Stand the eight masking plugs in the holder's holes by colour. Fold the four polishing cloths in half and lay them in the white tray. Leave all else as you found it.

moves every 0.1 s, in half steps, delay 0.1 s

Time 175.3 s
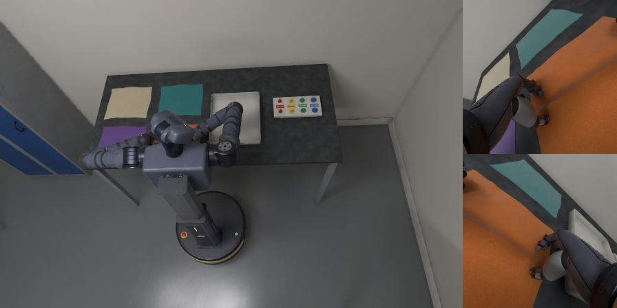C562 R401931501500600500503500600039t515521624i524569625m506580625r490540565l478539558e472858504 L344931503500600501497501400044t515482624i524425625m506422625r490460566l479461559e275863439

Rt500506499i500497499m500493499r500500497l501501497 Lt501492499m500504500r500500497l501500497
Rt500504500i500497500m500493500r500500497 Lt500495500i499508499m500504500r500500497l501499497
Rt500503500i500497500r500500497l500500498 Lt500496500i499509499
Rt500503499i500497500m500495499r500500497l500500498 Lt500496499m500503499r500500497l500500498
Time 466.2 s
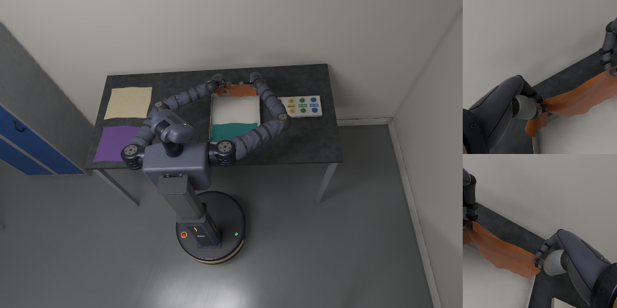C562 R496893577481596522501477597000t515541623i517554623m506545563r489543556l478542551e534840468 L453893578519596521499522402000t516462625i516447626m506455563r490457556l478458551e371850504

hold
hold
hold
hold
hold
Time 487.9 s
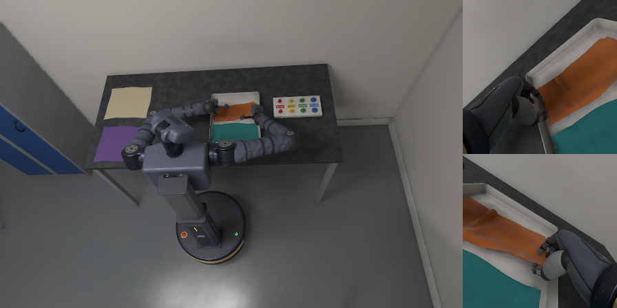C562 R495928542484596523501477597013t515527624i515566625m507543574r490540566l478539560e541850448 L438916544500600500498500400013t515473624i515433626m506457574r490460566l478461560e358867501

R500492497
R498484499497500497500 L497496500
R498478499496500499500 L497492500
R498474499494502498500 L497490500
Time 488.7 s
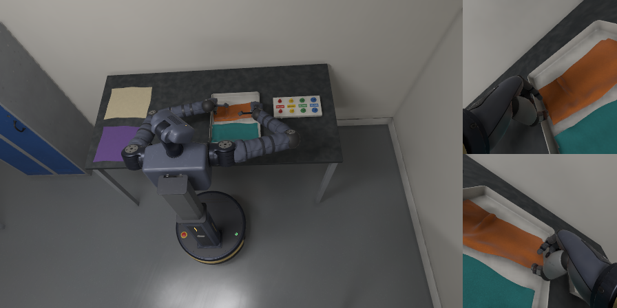C562 R495918542490598515503485599013t515527624i515566625m507543574r490540566l478539560e542845449 L437913544500600500497500400013t515473624i515433626m506457574r490460566l478461560e356865502

R482450500485506490500 L482472506500506500500
R486456499488504493500 L485476506500504500500
R490468500491502495500 L489482504500502500500
R494484501 L496490499
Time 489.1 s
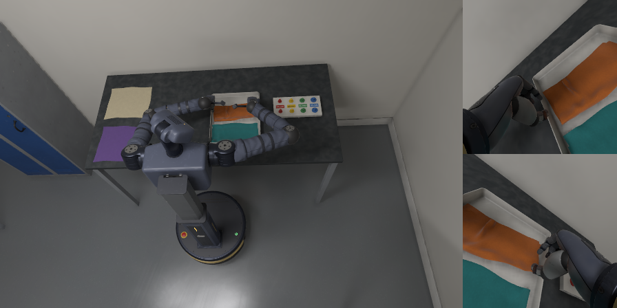C562 R491908542496600506506495600013t515527624i515566625m507543574r490540566l478539560e541842452 L433907546500600500494500400013t515473624i515433626m506457574r490460566l478461560e352863503

hold
hold
hold
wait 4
R484500500500504500500t500496500i500504500 L485500509500504500500t500503500i500497500
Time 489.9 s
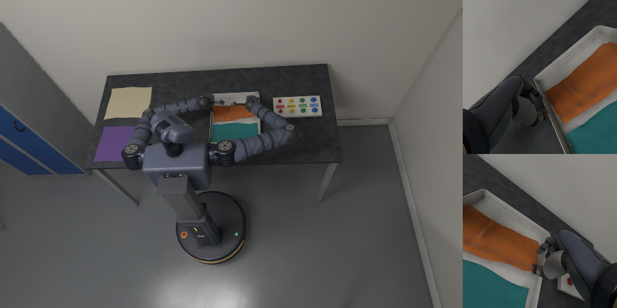C562 R491908542497600505506495600013t515527624i515566625m507543574r490540566l478539560e541842453 L433906546500600500494500400013t515473624i515433626m506457574r490460566l478461560e352862503

R463500501500510500500t500488500i500512500 L469500516500508500500t500511500i500489500
R442500501498512499500t500482500i500518500 L452502523500512500500t500518500i500482500
R428500503498514499500 L441502527498514499500
R423500502498516499500 L437502529498514499500e436492496
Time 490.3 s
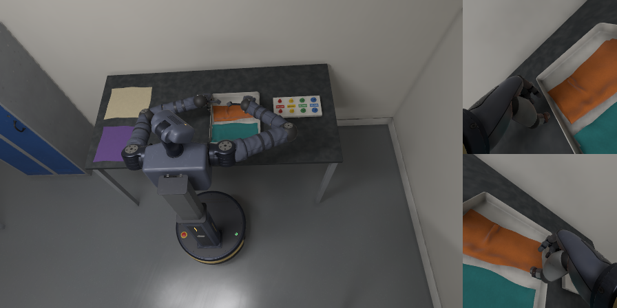C562 R482908542497600505513496599033t515514624i515580625m507543574r490540566l478539560e537845461 L426907550499600500487500401033t515486625i515420626m506456575r490460566l478461560e342862503

R425502500498516499500e462514565 L439502530500514500500e438490493
R426502501498516499500 L440502528500514500500e442492491
R428502503500516500500 L440504528500514500500e445494488
R425502503500516500500 L439502530500514500500e446494487
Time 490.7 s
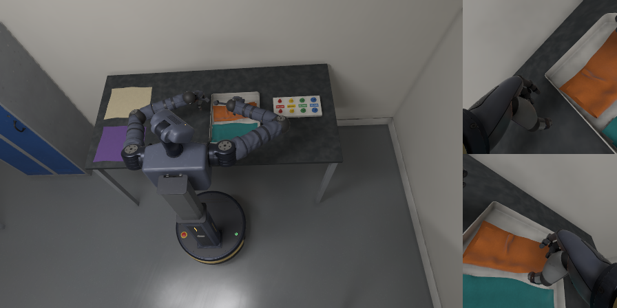C562 R466908542498600504525496597041t515508624i515585625m507543574r490540566l478539560e528849475 L412907556500600500476500403041t515492624i515415626m506456575r490460566l478461560e330860501

R425502503497516500500 L439502530500516500500e449492486
R425502503497514500500 L439502530501516498500e452490486
R425500503498514499500 L439502530500514500500
R425500503498516499500 L439502530500514500500
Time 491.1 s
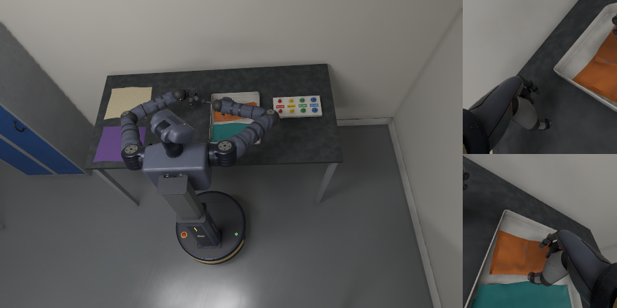C562 R447909543499600503538497593041t515508624i515585625m507543574r490540566l478539560e514853488 L397908563499600500464500407041t515492624i515415626m506456575r490460566l478461560e319858498

R426502501498516499500 L439502530500516500500
R426502501498514499500e426512543 L437504529500516500500
R425502503500514500500e421508539 L439504530500514500500
R427502504500514500500e421510533 L440502528500514500500
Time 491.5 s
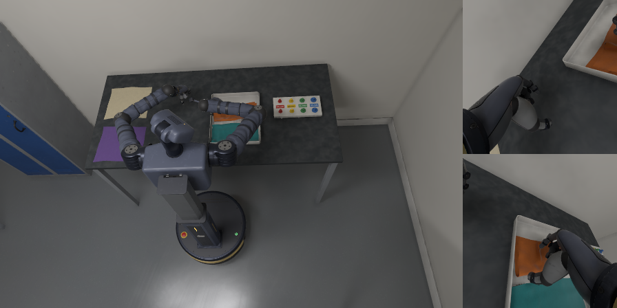C562 R433909543499600502547498588041t515508624i515585625m507543574r490540566l478539560e497856497 L385909569499600500454500411041t515492624i515415626m506456575r490460566l478461560e312857495

R427502504497514500500e417512528 L440502528501516498500
R427502504497514500500e416510524 L439502530501516498500
R425502503500514500500e414508520 L439502530500516500500
R427502504500516500500e413510514 L440502528500516500500
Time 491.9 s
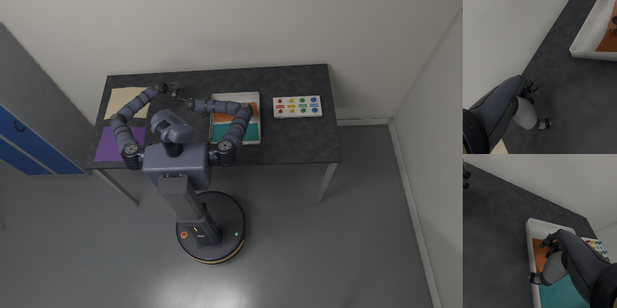C562 R417910544500600501557499582041t515508624i515585625m507543574r490540566l478539560e479859503 L372909576500600500444500417041t515492624i515415626m506456575r490460566l478461560e309856493

R427500504500516500500e414506510 L440502528500516500500
R427500504500514500500e412502506 L440502528500516500500
R428502505498512499500e416496501 L441504527500516500500
R445502504497510500500e432488501 L454502521500512500500
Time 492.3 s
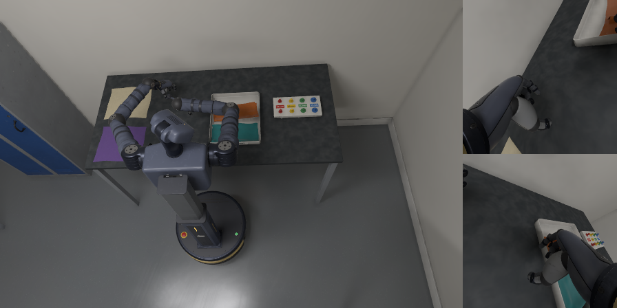C562 R399910545500600500566500575041t515508624i515585625m507543574r490540566l478539560e459859504 L357910583500600500434500425041t515492624i515415626m506456575r490460566l478461560e309856493

R462500502500508500500e455480502 L470502514502508501500
R483498502e477486502 L486500507
Re493492502
L500498500
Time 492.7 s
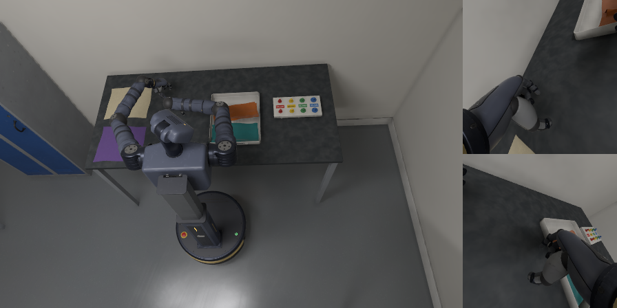C562 R394910545501600500569500572041t515508624i515585625m507543574r490540566l478539560e453856504 L353910585500600500431500428041t515492624i515415626m506456575r490460566l478461560e310856494

R500500500
hold
B500500506
B500500517
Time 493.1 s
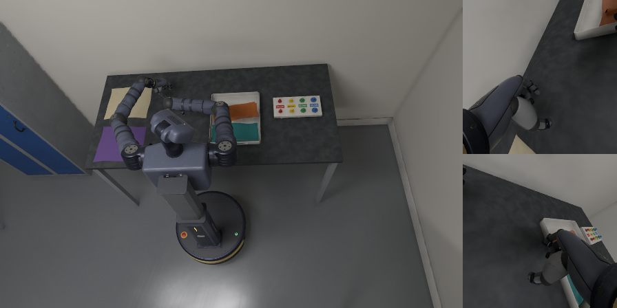C562 R393910546500600500569500572041t515508624i515585625m507543574r490540566l478539560e453856504 L353910585500600501431500428041t515492624i515415626m506456575r490460566l478461560e310856493

B500500530
R496498499 L496500499 B500500541
R494500498500500500500 L494500498 B500500551
B500500560
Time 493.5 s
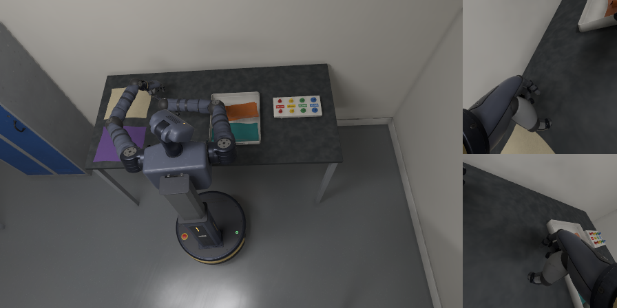C562 R377910543500600500560500580041t515508624i515585625m507543574r490540566l478539560e441856509 L332910577500600500440500420041t515492624i515415626m506456575r490460566l478461560e300856481

B500500567
L498498499 B500500572
R498498499 B500500576
L500500497 B500500577
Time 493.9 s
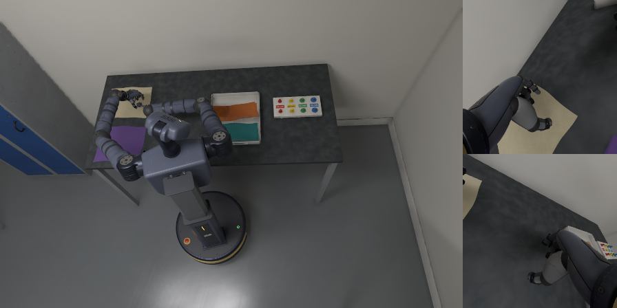C562 R352910535500600500544500590041t515508624i515585625m507543574r490540566l478539560e418856514 L301910560500600500456500410041t515492624i515415626m506456575r490460566l478461560e287856456

L500500497 B500500576
B500500573
B500500568
B500500561
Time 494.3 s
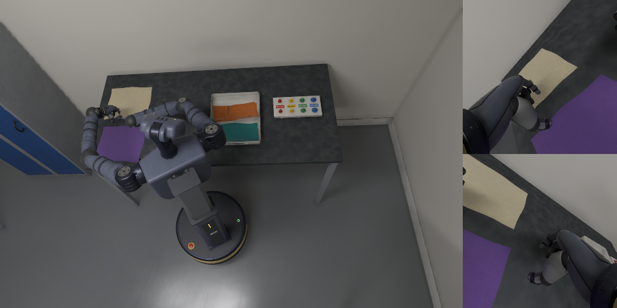C562 R324910519500600500522500597041t515508624i515585625m507543574r490540566l478539560e394856513 L269910531500600500478500402041t515492624i515415626m506456575r490460566l478461560e279856428

L503498503 B500500552
R503500503 B500500542
L503500503 B500500532
L503500503 B500500520
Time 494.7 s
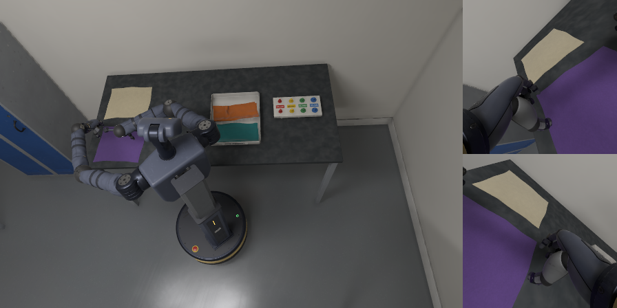C562 R308910504500600500507500600041t515508624i515585625m507543574r490540566l478539560e380856511 L252910508500600501494501400041t515492624i515415626m506456575r490460566l478461560e277856411

B500500508
R503500503 L503500505
hold
hold
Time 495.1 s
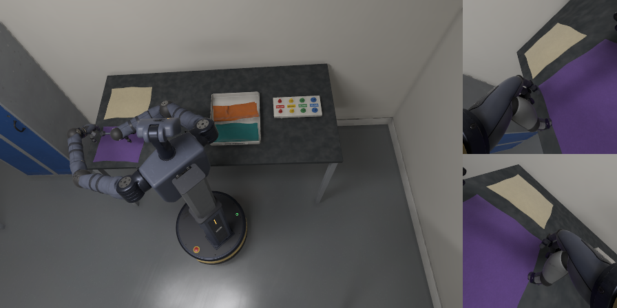C562 R307910503500600500505500600041t515508624i515585625m507543574r490540566l478539560e379856511 L251910506500600500495500400041t515492624i515415626m506456575r490460566l478461560e277856410

hold
L500498497
hold
hold
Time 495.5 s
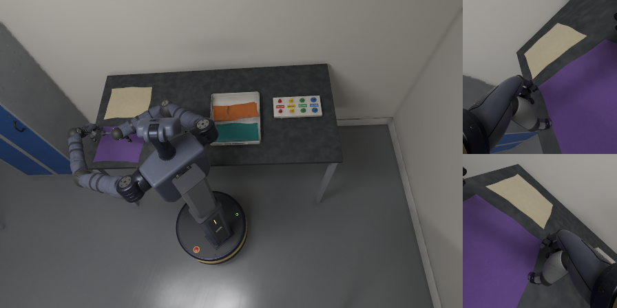C562 R307910503500600500505500600041t515508624i515585625m507543574r490540566l478539560e379856511 L251910506500600500495500400041t515492624i515415626m506456575r490460566l478461560e277856409

hold
hold
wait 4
R502514501 L500514503
R502530504 L502530507
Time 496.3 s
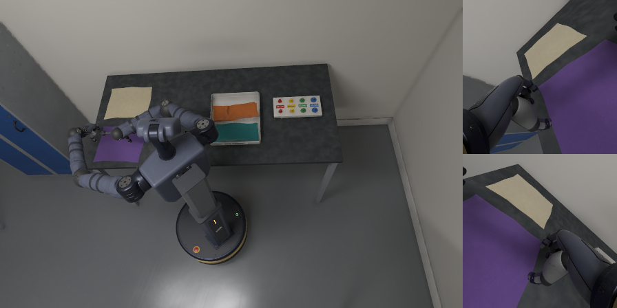C562 R307911503500600500505500600041t515508624i515585625m507543574r490540566l478539560e379857511 L251911507500600500495500400041t515492624i515415626m506456575r490460566l478461560e278857410

R503542505500502500500 L504542508500502500500
R505548507 L502546510
R503546505 L502546510
R505542504 L504542508500502500500
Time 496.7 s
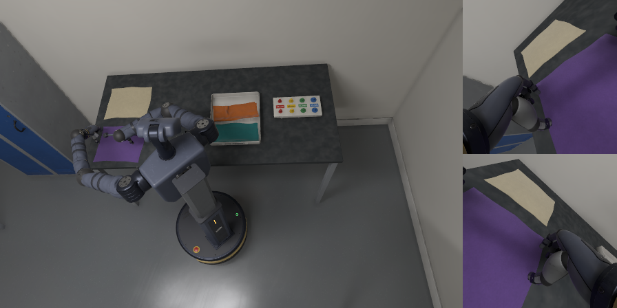C562 R308920504500600500506500600041t515508624i515585625m507543574r490540566l478539560e380862509 L251920508500600500494500400041t515492624i515415626m506456575r490460566l478461560e281861414

R503534503500502500500 L502534504
R502528501 L502530501
R500522500 L500524500500500500500
R500520500 L500518500
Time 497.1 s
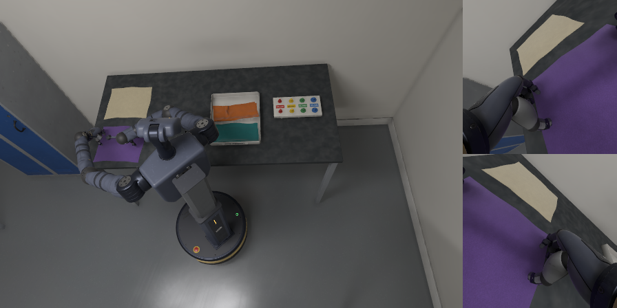C562 R308927505500600500507500600041t515508624i515585625m507543574r490540566l478539560e381865508 L251927509500600500493500400041t515492624i515415626m506456575r490460566l478461560e283864417

R500514500 L500514500
R500510500e498498499 L500512500
R500510500 L500510500
R500508500 L502506501
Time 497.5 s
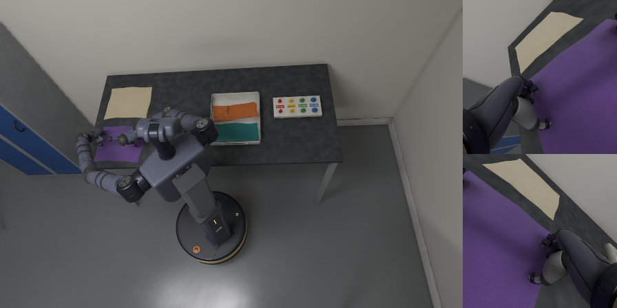C562 R308930505500600500507500600041t515508624i515585625m507543574r490540566l478539560e380866507 L251930509500600500493500400041t515492624i515415626m506456575r490460566l478461560e284866418

L500504500
R501502498
hold
L500504500
hold
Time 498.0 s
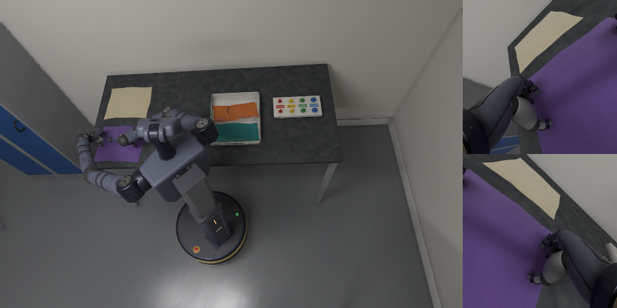C562 R308931505500600500507500600040t515509624i515585625m507543574r490540566l478539560e380866507 L251931509500600501493501400041t515492624i515415625m506456575r490460566l478461560e284866418

Rt500499500 Li500499499
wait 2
Ri499500500
Li500500501
hold
Rt500503500i500496500 L500502500t501497500i500505500
Rt500511500i500488500 Lt500489500i500512500
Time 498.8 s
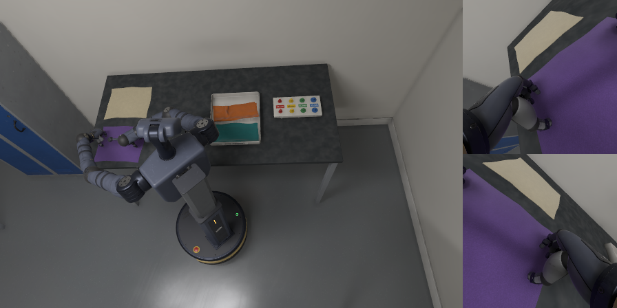C562 R308931505500600500507500600040t515509624i515585625m507543574r490540566l478539560e380866507 L251931509500600500493500400041t515492624i515415625m506456575r490460566l478461560e284866418

Rt500512500i500488500
Ri501488500 Lt500489500i500512500
Rt500510500i501494500 Lt500490500i500506500
R500504503i500495500 Lt500495500i500503500
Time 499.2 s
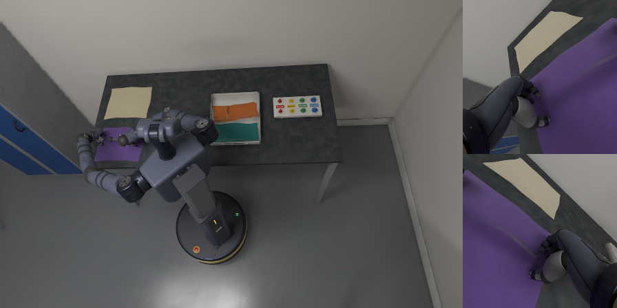C562 R308931504500600500507500600026t515518625i515573626m507543574r490540566l478539560e380866507 L251931509500600500493500400026t515483625i515427626m506456574r490460566l478461560e284866418

Rt500506499i501491499r500500499l500500499 Lt501493499i501509498m500500499r500500499l500500499
Rt501516497i502482496m500500497r500500497l501501498 Lt501483497i502519496m500500497r500500497l501500497
Rt502524494i503476493l501501497 Lt502476494i503525493
Rt501520495i502483495m500500497r500500497 Lt502478494m500500497r500500497l501499497
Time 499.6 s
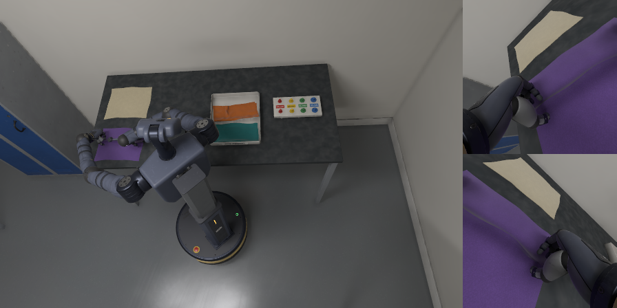C562 R308931504500600500507500600005t516530623i517556622m507543571r490540564l479539558e380866507 L251931509500600500493500400004t516469622i517444622m507457572r490460564l479461557e284866418

Rt499493502i498514504m500500502r500500502l500500502 Lt499507502i498486504m500500502r500500502l500500502
Rt498486504i497520505r500500502l500500502 Lt499514504i498479505r500500502l500500502
Rt498484504 Lt499514504i498480505
Rt499487502i499510501m500500502r500500501l500500501 Lt500509502i499488502r500500501l500500501
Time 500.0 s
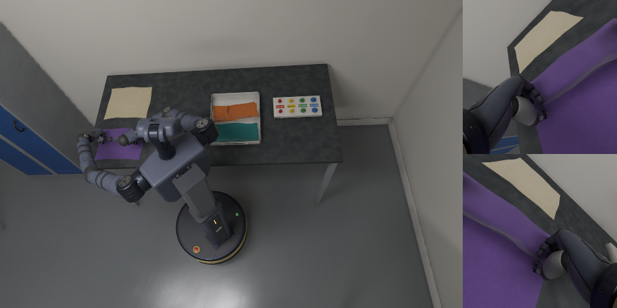C562 R308931505500600500507500600014t515527624i515569625m507543573r490540565l479540559e380866507 L251931509500600500493500400016t515475624i516432625m507457574r490460565l479461559e284866418

Rt499489501r500500501 L498502499t500506501i499493501
Ri500499500
Rt499491501
Lt499502500
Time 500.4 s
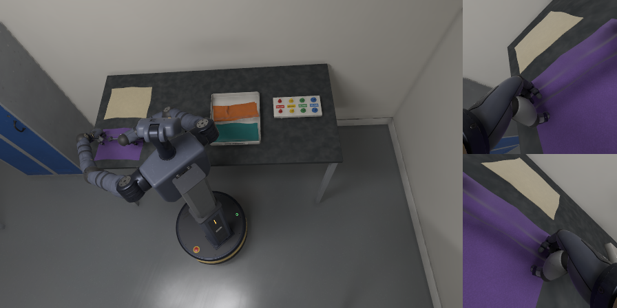C562 R308931505500600500507500600019t515523624i515571626m507543575r490540566l479539559e380866507 L251931509500600500493500400021t515478625i515427626m507456574r490460566l479461559e284866418

Li499498500
Lt499501500
Li499499500
Lt500500499i500500499
Rt500494500
Lt500499499i500501500
Rt500495500 Lt499499500i500502500
hold
Lt500499500i500503500
Rt500497501i500499500
R500502497 L500498500i500504500
R498498499t500498501 L498496499t500499500
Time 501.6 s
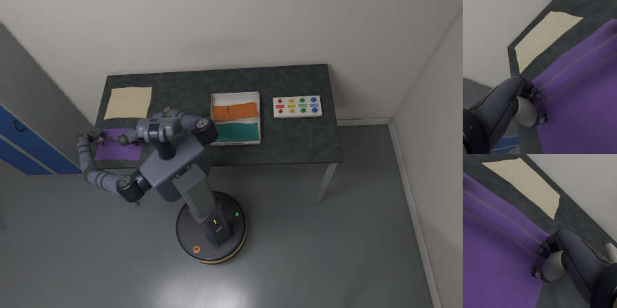C562 R308931505500600500507500600020t515522624i515570626m507543575r490540566l479539560e380866507 L251931509500600500493500400020t515477624i515428626m507457574r490460566l479461559e284866417

R498494499 L500494500i500503500
R500490500t500499500 L500490500i500501500
R501488498t500503500 L501488498i500499500
R501488498t500504499 L501488498
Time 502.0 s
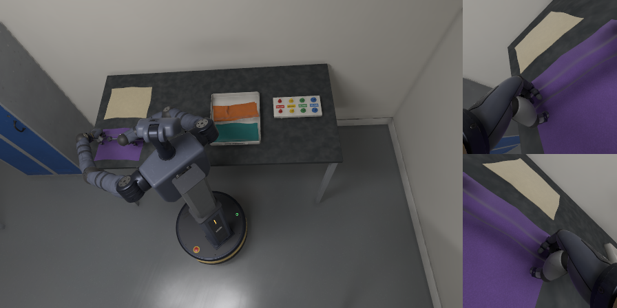C562 R308929505500600500507500600022t515520625i515570626m507543575r490540566l479539560e380865508 L251929509500600500493500400017t515476624i515431625m507457574r490460566l479461559e283865417

R500490497 L501488496
R500492497 L501492493
R501496493 L499498492
R500502490 L501502493
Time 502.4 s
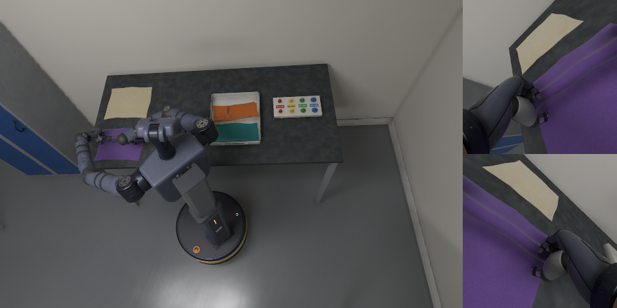C562 R308927504500600500507500600018t515524624i515570626m507543575r490540566l479539560e380865508 L251927508500600500493500400018t515476624i515430625m507456574r490460566l479461559e282865414

R499506492 L501504493
R499506494 L499506494
R500506497 L500506497
R501506498 L501506498
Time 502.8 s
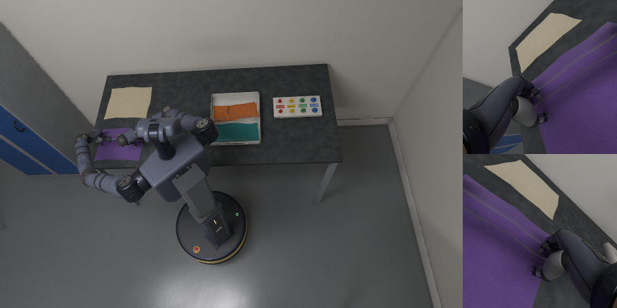C562 R308928503500600500507500600018t515524624i515570626m507543575r490540566l479539560e380866507 L251928506500600500493500400018t515476624i515430625m507456574r490460566l479461559e282865413

R500506500 L502506501
R500508500 L500506500
R500508500 L500508500
R500508500 L500508500
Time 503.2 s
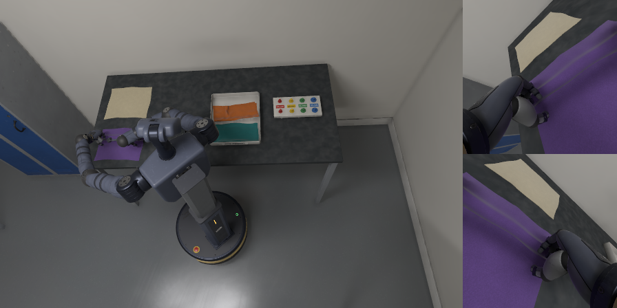C562 R308930503500600500507500600018t515524624i515570626m507543575r490540566l479539560e380866506 L251930506500600500493500400018t515476624i515430625m507456574r490460566l479461559e283866414

R501506498 L502506501
R501504498
L500502500
hold
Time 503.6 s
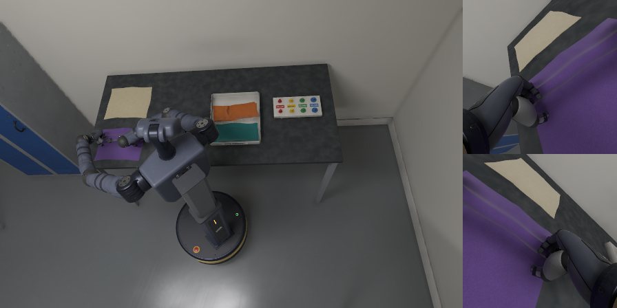C562 R308931503500600500507500600018t515524624i515570626m507543575r490540566l479539560e380867506 L251931507500600500493500400018t515476624i515430625m507456574r490460566l479461559e283866414

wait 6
Rt500505501i500494500 Lt500495500i500505500
Rt500509500 Lt500490500
Rt500505500i500494500 Lt500496500i500505500
Rt500507500i500494500 Lt500496500i500507500
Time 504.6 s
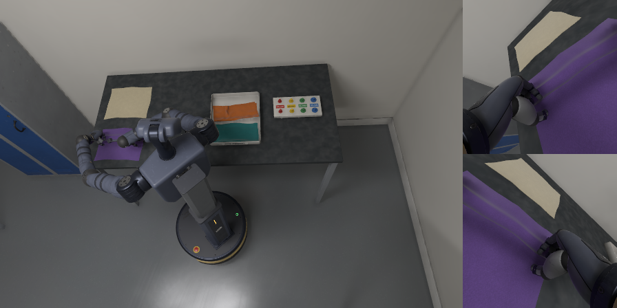C562 R308931502500600500507500600012t515527625i515564626m507543575r490540566l479539560e380867506 L251931507500600501493501400010t515470624i515432626m507457574r490460566l479461559e283866414

R502504504t501508498i501494498m500500499 L500502500t500497500
Rt501516496i502486496m500500497r500500498l500500498 Lt501499500i501505499
Rt502522493i503482494r500500497 Lt501490497i502513496m500500498r500499499l500500499
Rm500500497l501500497 Lt500501500i501504499m500500501r500499500l500500501
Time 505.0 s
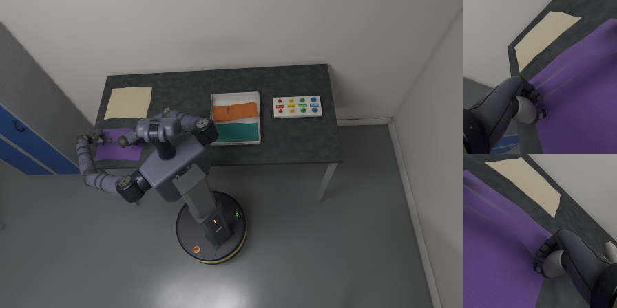C562 R308931503500600500507500600000t516538623i517553623m507543572r490540564l478539558e380867506 L251931507500600500493500400000t516464623i516442624m507456573r490460565l479461559e283866414

Rt501511496i502491496m500500497r500500497 Lt500495499i501508498m500500499r500500499l500500499
Rt500509497i501494497m500500497r500500497l501501498 Lt501491497i502511496m500500497r500500497l501500498
Rt500505499i500497499m500500497l501500498 Lt501486495i502514495
Rt500502500i500499500m500500497r500500497l500500498 Lt501490497i502509497m500500497r500500497l501499497
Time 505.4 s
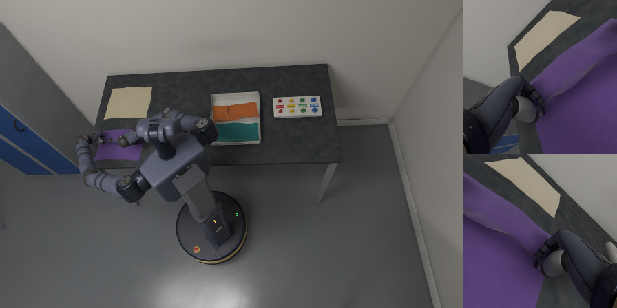C562 R308931503500600500507500600000t516539623i517553623m507543569r490540561l479540555e380867506 L251931506500600500493500400000t516462622i517447623m507456571r490460563l479461557e283866414

Rt499500500i500501501m500500497l500500498 Lt501493498i501506498m500500497r500500497
Rt500499500i500501501m500501498r500501498 Lt501495499i501505499m500500497l500500498
Ri500502501m500501500r500502500l500501500 L500500503t500497499i500502499m500500497r500500497l500500498
Rt500498501m500500502r500501502l500500501 Lt500499500i499500500m500500497l500500498
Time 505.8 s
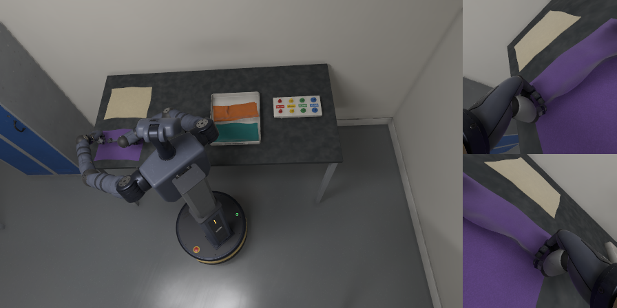C562 R308931503500600500507500600000t516538623i517554624m507544566r490541559l479540554e380867506 L251931507500600500493500400000t516462623i517447624m507456567r490460559l479460554e283866414

Ri499503501m499499503l500500502 Lt499500500r500499498l500499498
Rm499499503r500500503l500499503 Lt500501501i500499501m500499500r499498500l500499500
Rm500500503 Lt500502501i500498501m500500502r500499502l500500501
Rm500500503r500500502 Lm500500503r500500503l500501502
Rr500499502l501500501 Lm500501504r500501503l501501503
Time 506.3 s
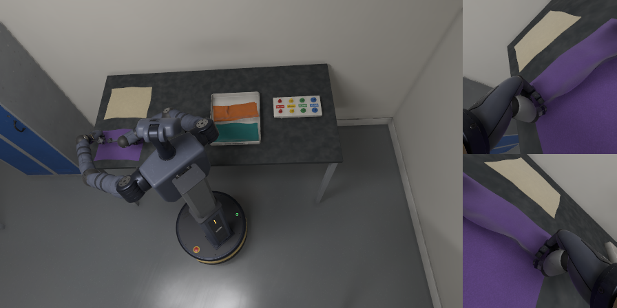C562 R308931503500600500507500600000t515538624i516555625m506543570r490541562l478539557e380867506 L251931507500600500493500400000t515463624i517445624m507456567r490459560l478460554e283866415

Rt500498501m500500502l501500501 Lr500501503
Lm499500503l500500502
Rl500500501 Lr500500502l500500502
Rr499500501 Lm500500502
Li500499501
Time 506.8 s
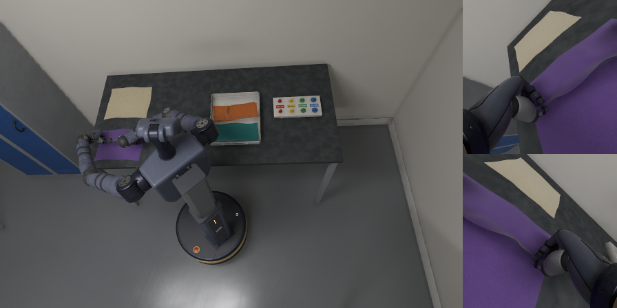C562 R308931503500600500507500600000t515538624i516556625m506543573r490540565l479539558e380867506 L251931507500600500493500400000t515463624i517445625m506457572r490459564l479461558e283866415

R500498500 L500498500t500502501r500500501
R500492500503500500500 L500492500503500500500t500502500
R500492500 L500492500t499500500m500500501
Rt500497500i500503500m500500502r500500501l500500501 Lt500502500i499496500m500500502r500500502l500500501
R500498500 L501498498
